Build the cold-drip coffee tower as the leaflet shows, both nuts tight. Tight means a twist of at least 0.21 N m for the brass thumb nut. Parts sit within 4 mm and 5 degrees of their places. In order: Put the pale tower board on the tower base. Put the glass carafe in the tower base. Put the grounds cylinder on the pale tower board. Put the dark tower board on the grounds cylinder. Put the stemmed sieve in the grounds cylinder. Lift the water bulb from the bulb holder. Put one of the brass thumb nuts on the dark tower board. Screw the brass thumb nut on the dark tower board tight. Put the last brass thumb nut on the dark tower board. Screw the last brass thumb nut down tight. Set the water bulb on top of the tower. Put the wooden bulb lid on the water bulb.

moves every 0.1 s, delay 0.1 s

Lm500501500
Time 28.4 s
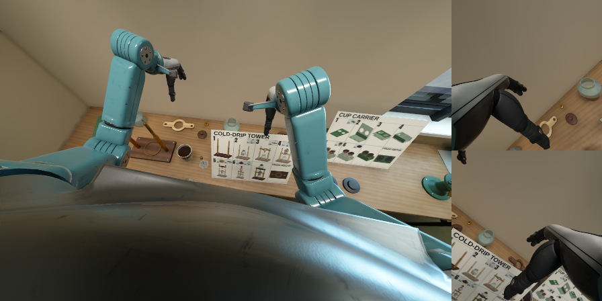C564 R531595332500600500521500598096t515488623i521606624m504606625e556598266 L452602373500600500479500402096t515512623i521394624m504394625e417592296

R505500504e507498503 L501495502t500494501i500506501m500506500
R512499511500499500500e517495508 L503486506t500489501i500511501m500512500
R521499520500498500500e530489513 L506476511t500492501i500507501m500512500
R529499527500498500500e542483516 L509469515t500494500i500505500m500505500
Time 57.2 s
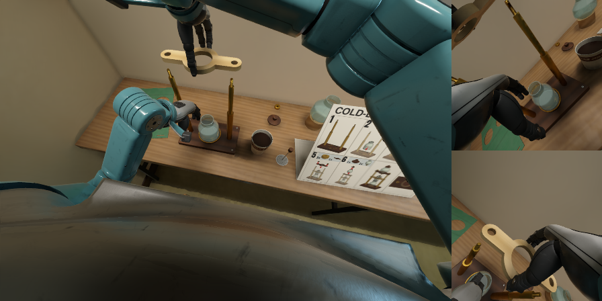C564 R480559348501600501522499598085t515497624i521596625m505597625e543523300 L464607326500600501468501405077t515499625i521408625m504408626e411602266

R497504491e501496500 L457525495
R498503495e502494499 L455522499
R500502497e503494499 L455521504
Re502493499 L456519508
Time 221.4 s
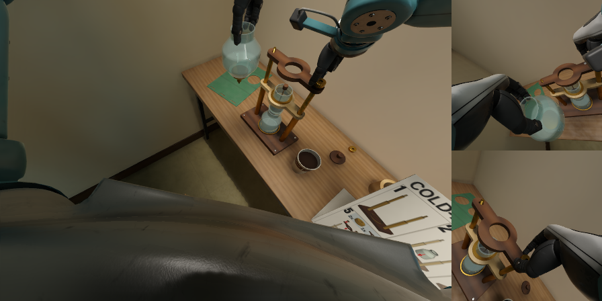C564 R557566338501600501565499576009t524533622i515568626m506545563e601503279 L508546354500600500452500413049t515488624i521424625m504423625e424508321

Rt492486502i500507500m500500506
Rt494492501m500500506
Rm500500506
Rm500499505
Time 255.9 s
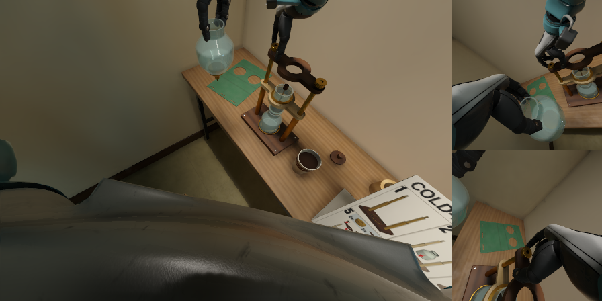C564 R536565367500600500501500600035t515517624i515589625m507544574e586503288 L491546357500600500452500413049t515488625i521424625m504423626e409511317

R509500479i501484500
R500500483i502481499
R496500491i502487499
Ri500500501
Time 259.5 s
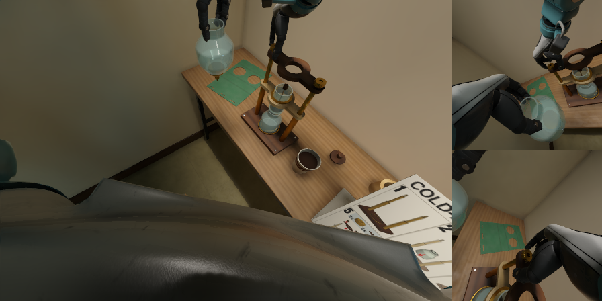C564 R534565368500600500500500600032t515517624i516584626m507544574e583504290 L491545357500600500452500413049t515488625i521424625m504423626e409511318

R515501481i500491500
R510501479i500485500
R503500481i502482499
R495500489i502485499
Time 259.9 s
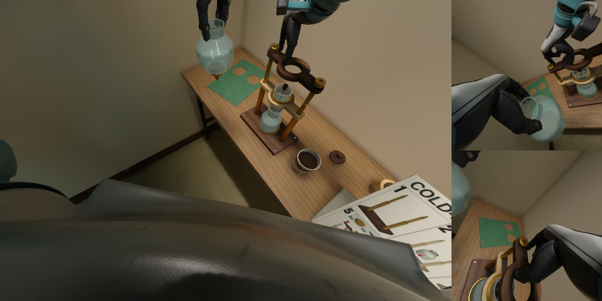C564 R538565362500600500501500600028t515517624i515575625m507544574e589501286 L491545357500600500452500413049t515488625i521424625m504423626e409512318

R492500499i501498500
R488500507i500504501
R486500512
R484500516i500507501
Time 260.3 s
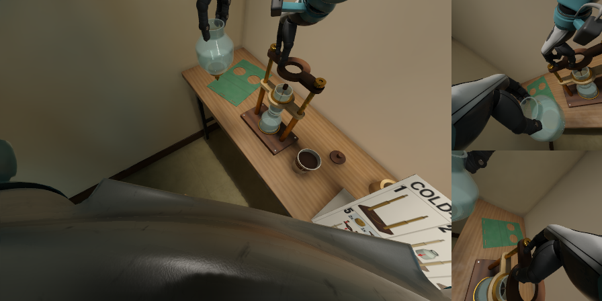C564 R534565363500600500501500600023t515517624i516566624m507544574e585502288 L491545357500600500452500413049t515488625i521424625m504423626e409512318

R486501521i499512501
R493502521i499516501
R500502516i498517501
R501500507
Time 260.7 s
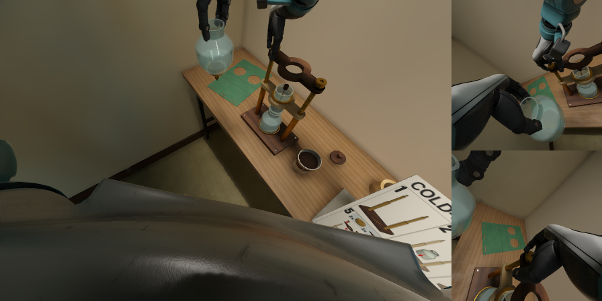C564 R531565370500600500501500600030t515517624i515579625m507544574e580505292 L491546357500600500452500413049t515488625i521424625m504423626e409511318

Ri500499500
Ri500495500
Ri500495500
Ri500497500
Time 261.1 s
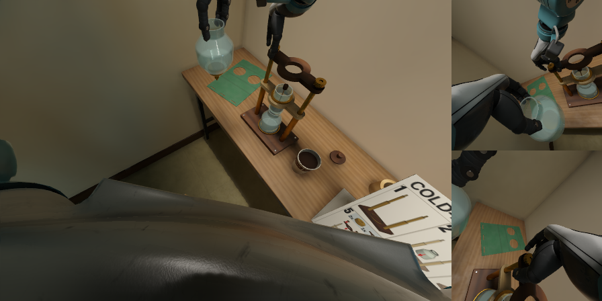C564 R530565371500600500501500600029t515517624i515578625m507544574e579505292 L491545357500600500452500413049t515488625i521424625m504423626e409511318

R503500499
R506500498e505496496
R511500494
R514499489
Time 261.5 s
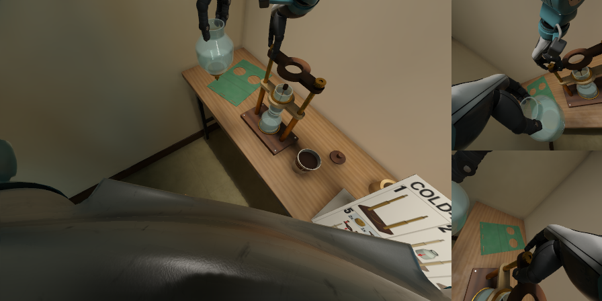C564 R533565370500600500500500600029t515517624i515578625m507544574e581504291 L491546357500600500452500413049t515488625i521424625m504423626e409512318

R516500484
R516500480i499492500
R512501479i500485500
R503500482i502480500
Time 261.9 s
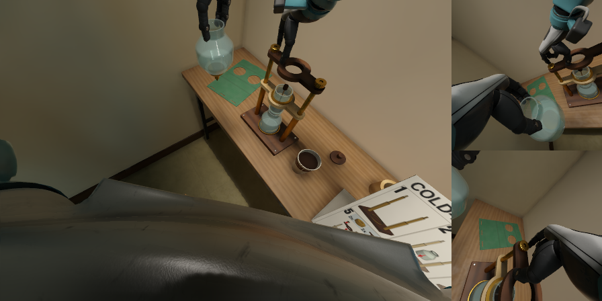C564 R539565363500600500501500600032t515517624i513583626m507544574e588502287 L491546357500600500452500413049t515488625i521424625m504423626e409512318

R495499490i502485499
R491500500i501498500
R488501507i500504500
R486500512i500506500e482500509
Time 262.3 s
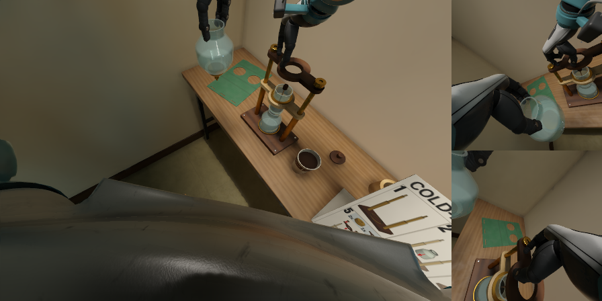C564 R536565362500600500501500600025t515517624i516569625m507544574e587502287 L491546357500600500452500413049t515488625i521424625m504423626e409512318

R485500517
R486501521i499512502
R492502520i499516502
R501502515i498519502
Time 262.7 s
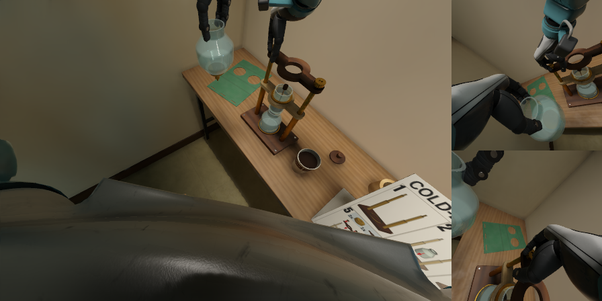C564 R530565369500600500501500600027t515517624i516574625m507544574e580503291 L491546357500600500452500413049t515488625i521424625m504423626e410512318

R506500506i499508500
R509499498i500499500
R512500491i500495500
R515500486i500495500
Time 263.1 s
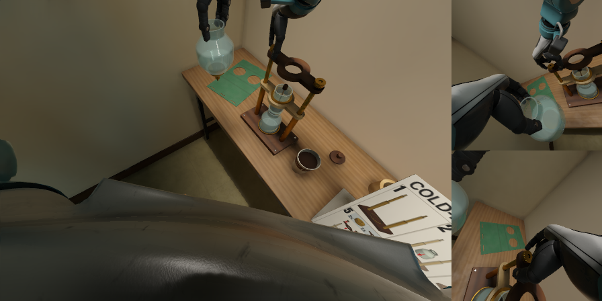C564 R534565369500600500500500600032t515517624i515583626m507544574e583504291 L491546357500600500452500413049t515488625i521424625m504423626e409512318

R516500482i500493500
R514501479i500487500
R506501480i501482499
R497500486i502483499
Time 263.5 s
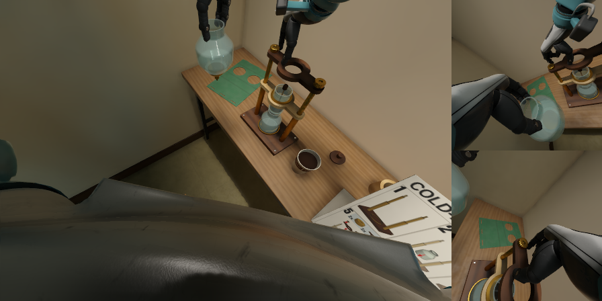C564 R538565362500600500501500600029t515517624i515577625m507544574e589502287 L491546357500600500452500413049t515488625i521424625m504423626e409512318

R493499497i501495499
R489500504i500502501e489498505
R487500510i500505501e483500509
R485500515e481504511
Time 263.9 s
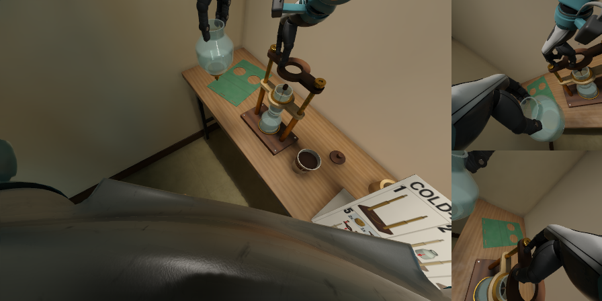C564 R535565363500600500501500600024t515517624i515568624m507544574e586501288 L491546357500600500452500413049t515488625i521424625m504423626e409512318

R485501519i500510501e481506511
R489502521i499514502
R495502518i498519502
R499501510i498514501
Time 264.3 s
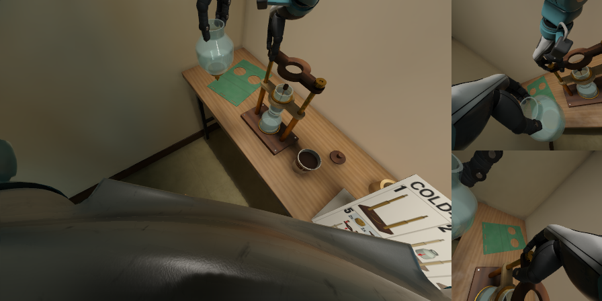C564 R530565369500600499501501600029t515517624i515578626m507544574e579504292 L491546357500600500452500413049t515488625i521424625m504423626e409512318

R500499505i500501500
R505499506i501495500
R510501507
R513501507
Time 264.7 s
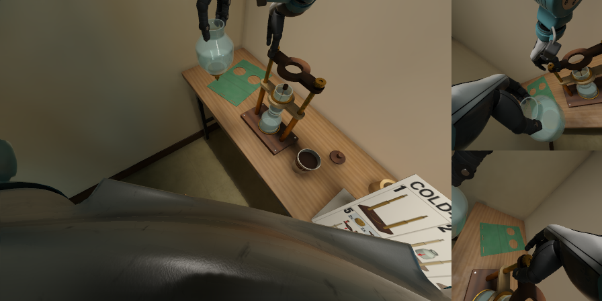C564 R532565372500600500501500600029t515517624i516578626m507544574e579505292 L491545357500600500452500413049t515488625i521424625m504423626e409512318

R510500505i500499500
R504500502
hold
L500499500
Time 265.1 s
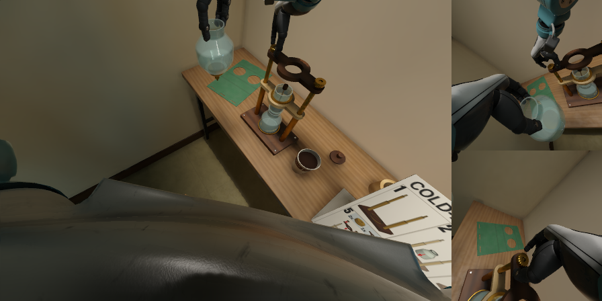C564 R534565374500600500501500600029t515517624i516577626m507544574e580506292 L491545357500600500452500413049t515488625i521424625m504423626e409512318

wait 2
Rt500505500i500494500
hold
Ri500494500
Rt500504500i500494500
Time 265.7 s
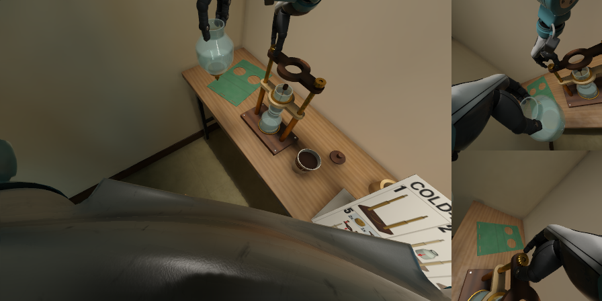C564 R534565374500600500501500600022t515521624i516571626m507544574e580506292 L491545357500600500452500413049t515488625i521424625m504423626e409512318

Ri500494500
Rt500504500i500494500
Rt500504500i500494500
Rt500504500i500498499
